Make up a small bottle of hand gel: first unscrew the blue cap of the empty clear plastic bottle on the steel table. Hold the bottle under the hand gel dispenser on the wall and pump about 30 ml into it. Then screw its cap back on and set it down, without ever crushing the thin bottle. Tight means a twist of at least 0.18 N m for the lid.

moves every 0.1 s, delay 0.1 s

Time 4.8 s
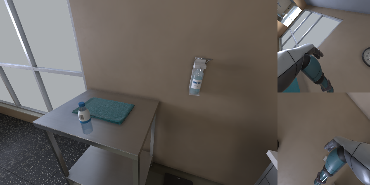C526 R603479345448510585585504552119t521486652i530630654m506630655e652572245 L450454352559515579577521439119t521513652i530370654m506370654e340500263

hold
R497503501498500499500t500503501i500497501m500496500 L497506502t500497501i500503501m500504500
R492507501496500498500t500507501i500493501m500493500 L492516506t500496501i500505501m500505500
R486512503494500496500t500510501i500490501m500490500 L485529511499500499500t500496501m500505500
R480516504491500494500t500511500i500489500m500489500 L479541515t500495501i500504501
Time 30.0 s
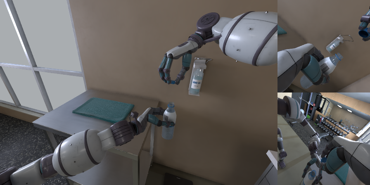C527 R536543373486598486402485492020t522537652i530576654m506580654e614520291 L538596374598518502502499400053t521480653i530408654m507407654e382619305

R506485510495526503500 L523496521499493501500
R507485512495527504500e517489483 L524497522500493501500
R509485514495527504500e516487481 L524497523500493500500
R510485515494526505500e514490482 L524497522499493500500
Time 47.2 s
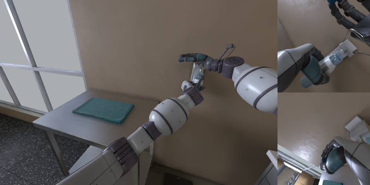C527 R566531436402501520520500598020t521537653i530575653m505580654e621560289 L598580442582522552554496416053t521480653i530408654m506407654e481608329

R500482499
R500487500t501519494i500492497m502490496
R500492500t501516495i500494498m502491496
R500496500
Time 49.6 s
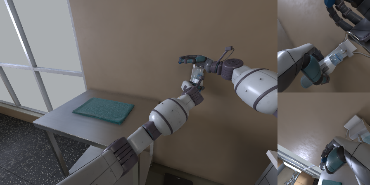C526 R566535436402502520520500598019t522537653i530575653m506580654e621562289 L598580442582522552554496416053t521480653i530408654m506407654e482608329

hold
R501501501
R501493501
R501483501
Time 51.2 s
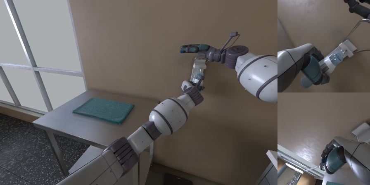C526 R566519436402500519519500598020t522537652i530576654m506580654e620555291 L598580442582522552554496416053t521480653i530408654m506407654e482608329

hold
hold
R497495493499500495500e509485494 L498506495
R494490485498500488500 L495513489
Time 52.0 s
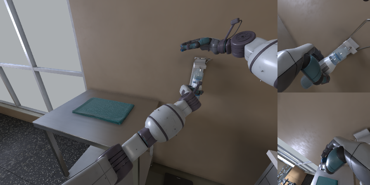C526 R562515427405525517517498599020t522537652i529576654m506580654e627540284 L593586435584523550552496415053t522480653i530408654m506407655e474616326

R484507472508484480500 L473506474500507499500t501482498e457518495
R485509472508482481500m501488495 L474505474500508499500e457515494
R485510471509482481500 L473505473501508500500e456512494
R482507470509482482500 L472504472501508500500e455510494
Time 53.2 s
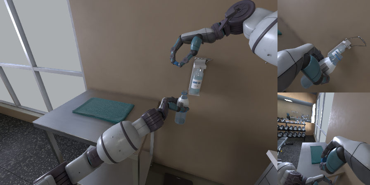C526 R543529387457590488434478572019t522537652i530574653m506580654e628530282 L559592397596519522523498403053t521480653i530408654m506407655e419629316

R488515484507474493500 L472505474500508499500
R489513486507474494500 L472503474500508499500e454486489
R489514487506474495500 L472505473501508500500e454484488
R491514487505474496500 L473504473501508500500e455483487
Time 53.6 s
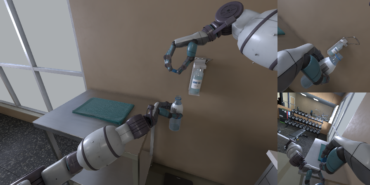C527 R538535379474596487410481540019t522537652i530574653m506580654e623532287 L548594385598518512512498401053t521480653i530408654m506407655e400626310

R491514489505473497500 L473504473500508499500e456482486
R492515491505473498500 L473504473500508499500e457480486
R492515492504473499500 L473504474500508499500e459478486
R493514491504473499500 L476503476501507500500e463477486
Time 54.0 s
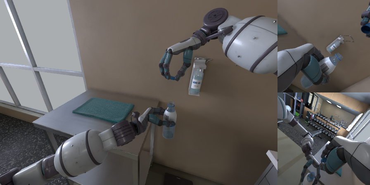C526 R536541374484598488401484501019t522537652i530574653m506580654e616535293 L536595372598517501501499400053t521480653i530408654m506407655e382620304

R493514491504473498500 L482502482501506500500e473481490
R493514492504473498500 L488502488e482487494
R493516492503473499500 L494502494500502500500e491493498
R493515492503473499500
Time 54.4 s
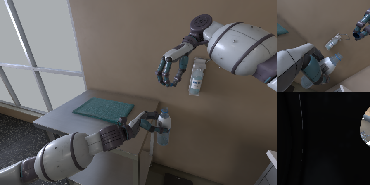C526 R533547371491599490408487462019t522537652i530574653m506580654e607537299 L528596364598517494494500400053t521480653i530408654m506407655e370613299

R493515492504473498500e482492509
R492514492504473498500e486481504
R493512490504473499500e489477502
R493515490504473499500e489482503
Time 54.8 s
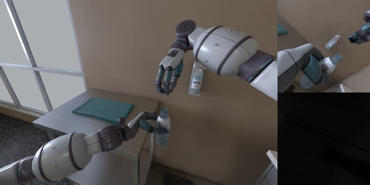C527 R531554367496600493431493428019t522537652i530574653m506580654e600535302 L528597364598517493493501400053t521480653i530408654m506407655e369612298

R494517492504474498500e489482503
R495520494504477498500e493480499
R497519496503486499500e498486498
R499515497e501495499
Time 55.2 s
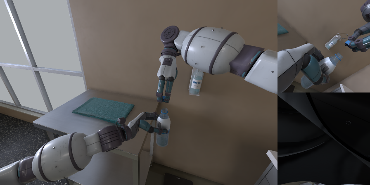C527 R528562364499600499463499407019t522537652i530574653m506580654e597527303 L528597363598517493493500400053t521480653i530408654m506407655e369612299

R500511498t502522493i499490497e501503501
R500503501500500500500t501516495i499494498m501490496e499501501
R500500501e499498500
Re500500500
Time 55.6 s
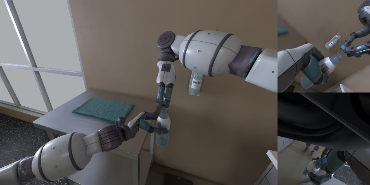C526 R528566363500600500467500406020t522537652i530575653m506580654e596525303 L528597363598517493493500400053t521480653i530408654m506407655e369612299

hold
hold
R499502498 L496498501500500506500
R498505495 L490497501501500513500
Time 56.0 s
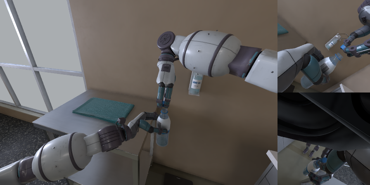C526 R528566363500600500467500406020t522537652i530575653m506580654e597526303 L528597363598518493493500400053t521480653i530408654m506407655e368609300

R499506496 L486495502501500517500
R502506498 L486496501501501519500
R503506500 L486497502502501519500
R502506500 L488498501501500516500
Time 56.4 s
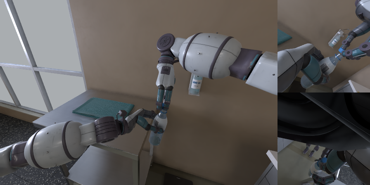C526 R528568362500600500467500406020t522537652i530575653m506580654e598527303 L523596364592539494493500400053t521480653i530408654m506407655e364595306

R501505500 L493498500500500510500
R501505500
R502504500
R503503500e502499499
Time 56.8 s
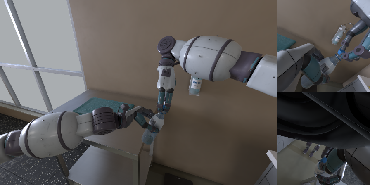C526 R528571362500600500467500406020t522537652i530575653m506580654e599529303 L519596364585553494493500400053t521480653i530408654m506407655e362588309

R504502500e502498499
R504501499e503498498
R503500499 L502501500500500497500
R502500500 L505502500500500493500
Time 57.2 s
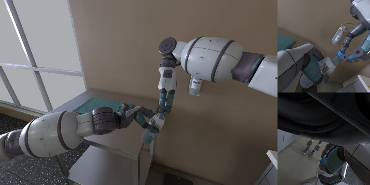C527 R530572362500600500467500406020t522537652i530575653m506580654e600528302 L519596364585553494493500400053t521480653i530408654m506407655e362588309

L508503499499500489500
L509503500499500486500e503522491
L511503499499500484500e506528488
L512502498498500483500t503482497e510536486
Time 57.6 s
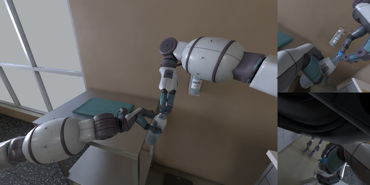C527 R530572362500600500467500406020t522537652i530575653m506580654e600528302 L523597364592538493492500400053t521480653i530408654m506407655e364597305

R499500499 L510501499499500485500e512536485
L508503499499499488500e512533486
R498500500 L505500500499499493500e508521491
R498502500 Le504509496
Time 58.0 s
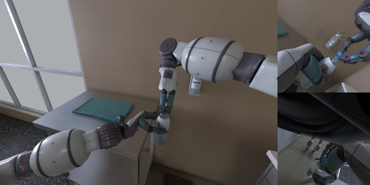C526 R530572362500600500467500406020t522537652i530575653m506580654e600528302 L527597363598520493492501400053t521481653i530408654m506407655e368608300

R498502500 L500500500500500499500
Rt501518495i499492498
R499502500t501521494i499491497m501489496
Rt502523493i499489496m501488495
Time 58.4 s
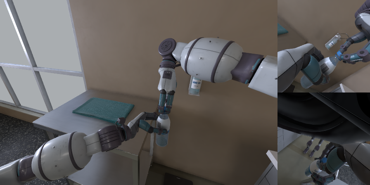C526 R530573362500600500467500406020t522537652i530575653m506580654e600529302 L528597363598518493493500400053t521481653i530408654m506407655e369611299

Rt502525492i499488496m501487495
Rt502524492
R500501499499501500500
R500501499499505500500 L501499500500498500500
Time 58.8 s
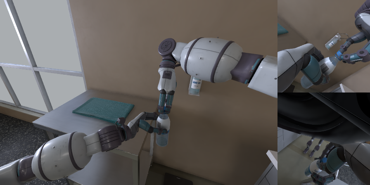C526 R529573362500600500467500406019t522538652i530575653m506580654e600529302 L528597363598517493493500400053t521481653i530408654m506407655e369611299

R500501500500511500500 L501499500500495500500
R500501499500519500500 L501500499500493500500
R501501499500525500500e522500488 L501500498500491500500e512524489
R501501499500527501500 L501499497500490500500
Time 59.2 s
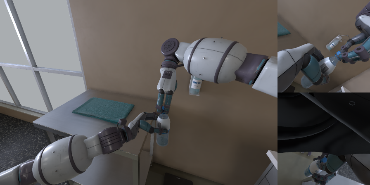C527 R529573362501600500452500412019t522538652i530575653m506580654e603529300 L528597364598517499499501400053t520481653i530409654m506407655e371616296

R500501499500528501500e526499483 L501499498500489500500
R500501499500528501500 L501499498500489500500
R500500499500528501500e526498481 L501499498500489500500
R500501499500528501500 L501499498500489500500
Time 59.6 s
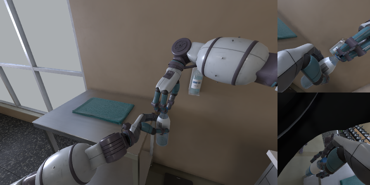C526 R529572361501600500421501439019t522538652i530575653m506580654e613528294 L527597364597518514514500401053t521480653i530408654m506407655e378627291

R500501499500528501500e525496479 L501499498500489500500
R500501499501528501500 L501499498500490500500
R500500500501528501500e522490478 L501499498500490500500e524520490
R500500500500527502500 L501500498500489500500
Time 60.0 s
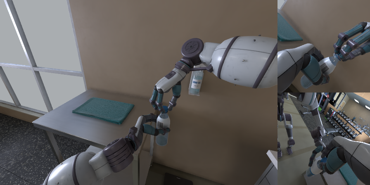C526 R529572361501600500403501476019t522538652i530575653m506580654e622525286 L527596364594518529529500404053t521480653i530408654m506407655e387637287

R500500500501527501500e518486479 L502500498500489500500e527520491
R500502500501528501500 L502501498500489500500
R499500500501528501500e512478480 L501499498500489500500
R500500499500528501500 L501499498500489500500
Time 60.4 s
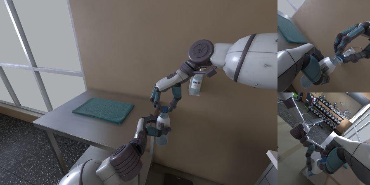C527 R528572361501600500401501517019t522538652i530575653m506580654e629519277 L527597364589518543544500410053t521480653i530408654m506407655e398645283

R500499500501528500500e505470481 L501499499501490500500e528515494
R500502500501527500500 L502501498500490500500
R499500500501527500500e495462484 L502499499500489500500
R499499500501528500500 L502498499500489500500
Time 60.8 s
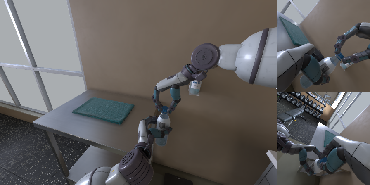C526 R528573361500600500416500555019t522538652i530575653m506580654e631507270 L527597364581518556557500418053t521481653i530408654m506407655e409652279

R499500500500528500500e483455488 L501500499500490500500e527509494
R499501500500528500500e481461492 L501500499500490500500
R500501501501528500500e486477497 L501500499500489500500
R500501501501527499500e492491502 L502500500500489500500
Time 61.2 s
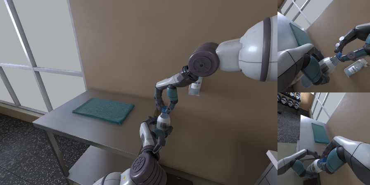C526 R527572362499600499446500584019t522538652i530575653m506580654e625490266 L528597364571517568569501427053t521481653i530408654m506407655e421656277

R501501502500528499500e489492506 L502500500500489500500
R500501502500528500500 L502500500500490500500t504481498m500506498
R499500501500526499500e485490508 L501500499500491500500
R499500500500516499500 L500499499500494500500
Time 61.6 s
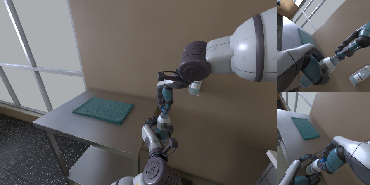C527 R527573362499600500484500599019t522538652i530575653m506580654e619486267 L527597364560517578579501439053t520481653i530409654m506407655e432659274

R500501500500506499500
hold
hold
R499500499500508500500
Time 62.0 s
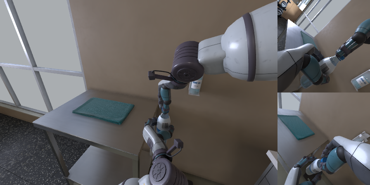C526 R527573362500600500499500600019t522538652i530575653m506580654e617485269 L527597364555517581583501444053t521481653i530409654m506407654e437660273

R499500500500516500500
R499500500500519500500
R500501501499519499500t501524492m501487494e486498511
R500501501499519499500e489505514
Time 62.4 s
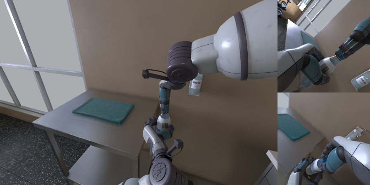C526 R527573362499600500517500599019t522538652i530575653m506580654e613482271 L528597364555517581583501444053t521481653i530409654m506407654e437660273

R501501501500519500500
R500500501500519500500
R499500500500519499500
R499500500499519499500
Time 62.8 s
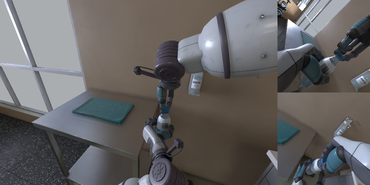C527 R527573363499600500548500588019t521538652i530574653m506580653e605482277 L527597363555517581582501443053t521481653i530409654m506407654e436660273

R500501500499518499500e479493509
R501501501500518499500
R501500500500519499500t503521494i499491497m501487495
R500500500499519500500t503516495i499495498m501488495
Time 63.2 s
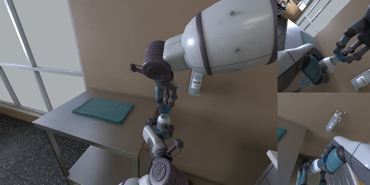C527 R527573363500600500567500574019t520538652i530574653m506581654e599480280 L527596363556517581582501443051t521480653i530410654m506407654e437660273

R500500501499518500500t504520494i499493497m501487495e492513515
R500500501500511499500t506523493i499492497m501486495
Rt507525492i500491497
Rm501486494
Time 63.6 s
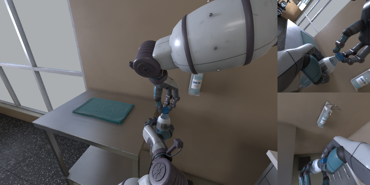C527 R528573363500600500583500556019t518537652i529573653m506581654e595483285 L528597363556517581582501443051t521480653i530410654m506407654e437660273

hold
Rt507525492m500485494 L499500500499499499500
hold
R501500500499504500500
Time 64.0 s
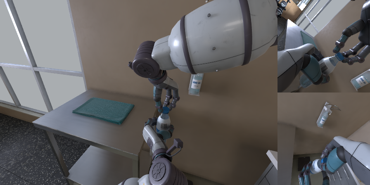C526 R527573363500600500583500556019t519537652i530572653m507581654e595483285 L527597364556517581582501443051t521480653i530410654m506407654e437660273

R501500500500510500500t507526492i499491497m501484494
R500500500500514500500
R500500500500515500500
R501500500500515500500t505526491m500483493
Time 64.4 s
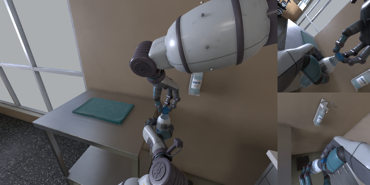C526 R528573363500600500589500546017t522539652i530571652m507581654e592484287 L527597364556518581582500443051t521480653i530410654m506407654e437660273

R501500500499515499500
R501500500499512499500
Rt497515495i500499501m501483494
R500499500500501500500t498513495i500490497m500500502
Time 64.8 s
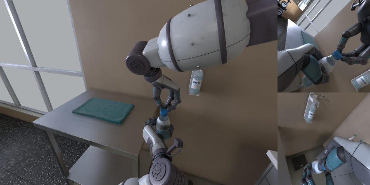C527 R528573363500600500596500527000t527552649i529567651m506568649e588485290 L527597364555518581583500444049t522479653i530411654m506407654e437660273

Rt499513495i500488496m500502504 L501499499t501483497i500511498m500510499
R500500500t497489504i501505502m499509506
Rt497493504i500502502m499504504
Rt497494504i500501502m499500503
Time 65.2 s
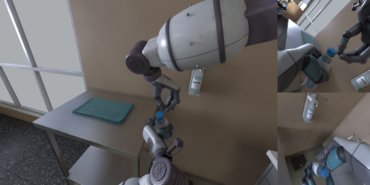C526 R528573363500600500597500526000t524553649i530568652m507568652e587485290 L527597364555518581583500444044t524475653i530414654m506408655e437660273

Rt499500502i500498501
Rt499504500i500496500m500496500 Lt499483496
R500498500500499500500t500497500i500503500m500504500
R500494500501496499500t500492500i500507500m500509500
